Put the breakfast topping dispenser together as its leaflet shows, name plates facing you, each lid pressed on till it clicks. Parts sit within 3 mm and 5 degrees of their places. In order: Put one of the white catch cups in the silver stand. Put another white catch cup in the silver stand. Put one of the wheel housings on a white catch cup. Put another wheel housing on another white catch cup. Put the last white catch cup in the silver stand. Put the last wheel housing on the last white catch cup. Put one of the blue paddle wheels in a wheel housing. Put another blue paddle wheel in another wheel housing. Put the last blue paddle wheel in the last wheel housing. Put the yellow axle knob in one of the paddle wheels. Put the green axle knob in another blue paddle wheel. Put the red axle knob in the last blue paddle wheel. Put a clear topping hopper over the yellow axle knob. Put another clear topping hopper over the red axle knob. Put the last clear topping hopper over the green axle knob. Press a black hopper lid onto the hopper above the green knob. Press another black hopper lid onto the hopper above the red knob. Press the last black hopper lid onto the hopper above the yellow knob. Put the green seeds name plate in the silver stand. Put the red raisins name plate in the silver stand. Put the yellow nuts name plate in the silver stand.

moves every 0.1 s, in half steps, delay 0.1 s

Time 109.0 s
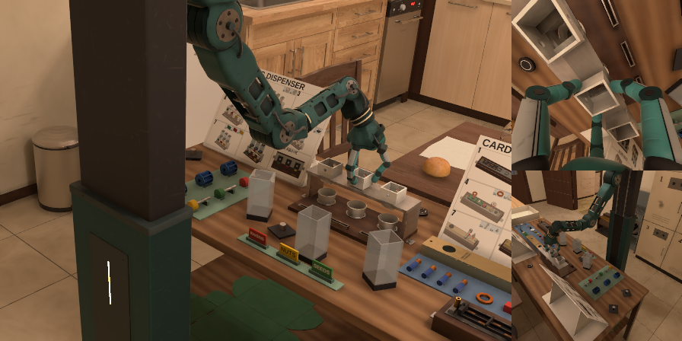C525 R581681643502600501403501523051t500465652i527516651m469518652e517630599

Rm515487494
Rm515487494
Rm515487494
Rt500491500i505503500m494504500
Rt500490500
Rt500490501i505503500m493504501
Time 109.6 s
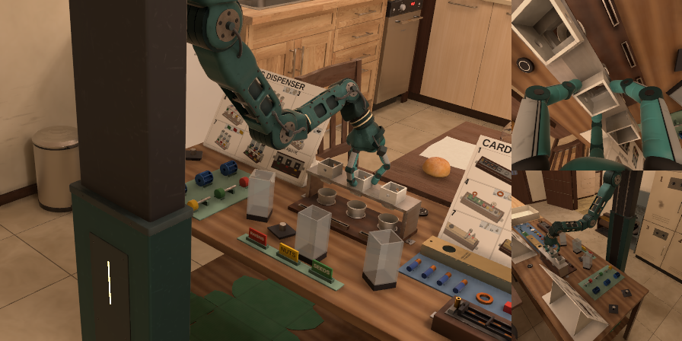C525 R580681643502600501403501523055t500462652i528516651m467519652e517630599

Rt500491500i506504500m493504500
Rt500496500i507504501
Rt500499500i508504501m498501500
R500500500
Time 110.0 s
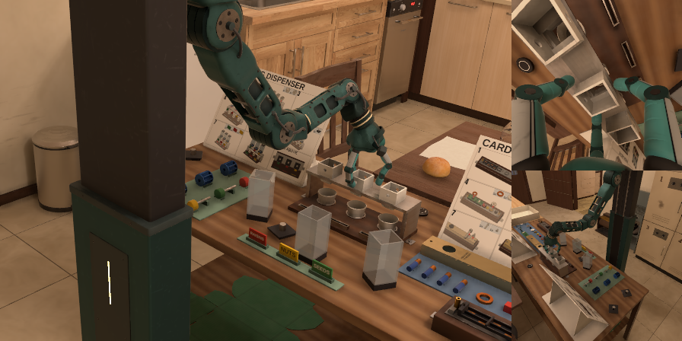C525 R580682643502600501403501523074t500452652i536521652m460523652e517630599

hold
hold
hold
R500474500t500505500i496498500m504497500
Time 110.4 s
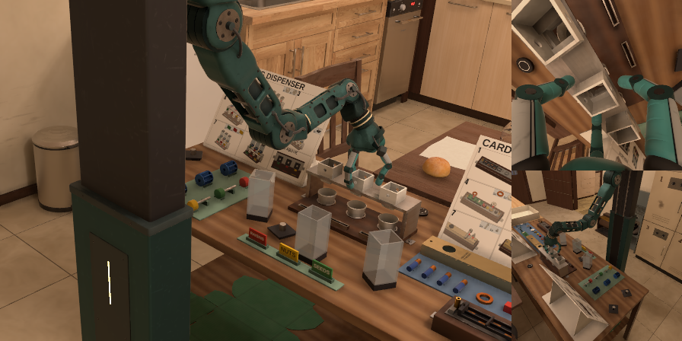C525 R581682643502600501403502523076t500453652i540523652m460523653e517630599

R498450500
R486436507500496500500t500505500i496498500m504497500
R465442514500492500500t500505500i496498500m504498500
R431454526500488500500t500503499i496498499m504497499
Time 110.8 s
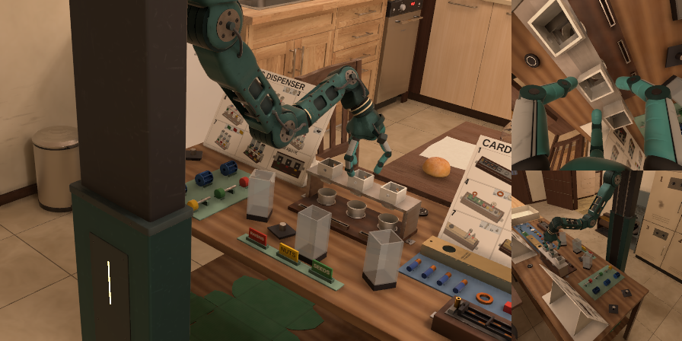C525 R577670644502600501402502520065t500459652i536521652m464521653e516630600

R402468537500484502500t500509498i488493497m512493497
R386484544498484502500t500502500i498499500m503498500
R380496546498484502500t500508499i491495498m509495498
R378504546500486502500t500497502i505503502m495503502
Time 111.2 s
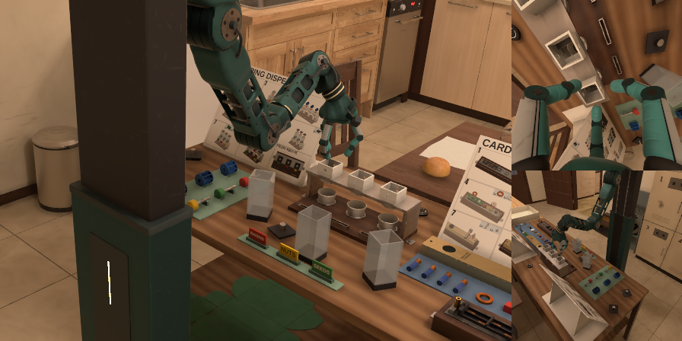C525 R555666653502600501400502509051t500465651i529517651m472516651e505634602

R380508546500486502500t500497501m495503501
R382512544498486502500t500495501
R380514544500486502500
R380518544500486502500
